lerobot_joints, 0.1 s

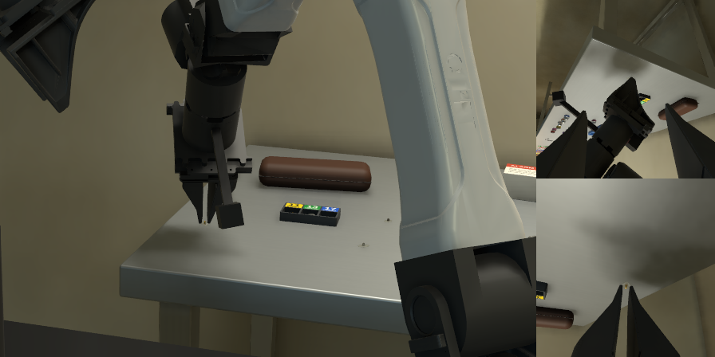R joints 40 27 100 17 102 15, 445 -6 26, 58 22 -79, -37 93 0, 7. L joints 24 -8 108 47 71 -23, 346 129 165, 34 -51 -79, 80 59 -4, 75. Camera -463 -260 332, 94 19 -27, 21 -98 5
{"right_j1.pos": 40.0, "right_j2.pos": 27.2, "right_j3.pos": 99.6, "right_j4.pos": 16.5, "right_j5.pos": 101.5, "right_j6.pos": 14.7, "right_grip.pos": 9, "left_j1.pos": 24.0, "left_j2.pos": -8.4, "left_j3.pos": 108.4, "left_j4.pos": 46.9, "left_j5.pos": 70.6, "left_j6.pos": -23.0, "left_grip.pos": 100}

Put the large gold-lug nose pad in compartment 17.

{"right_j1.pos": 39.1, "right_j2.pos": 27.2, "right_j3.pos": 97.2, "right_j4.pos": 20.1, "right_j5.pos": 105.9, "right_j6.pos": 21.1, "right_grip.pos": 8, "left_j1.pos": 24.0, "left_j2.pos": -8.4, "left_j3.pos": 108.4, "left_j4.pos": 46.9, "left_j5.pos": 70.6, "left_j6.pos": -23.0, "left_grip.pos": 100}
